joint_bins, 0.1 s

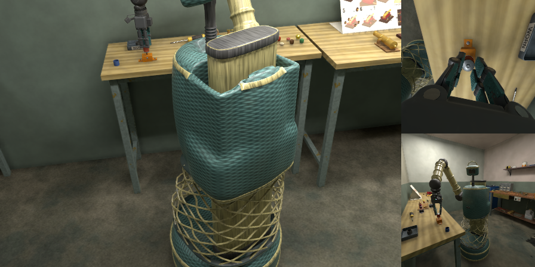R joints 154 8 30 105 157 57 172, 670 -23 945, 1 1 -100, 72 -69 0, 24. Torso joints 409. Base. Camera -1001 741 1631, 69 -44 -57, -57 -82 -6

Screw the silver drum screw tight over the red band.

128 128 128 128 128 128 128 34 128 128 128 128
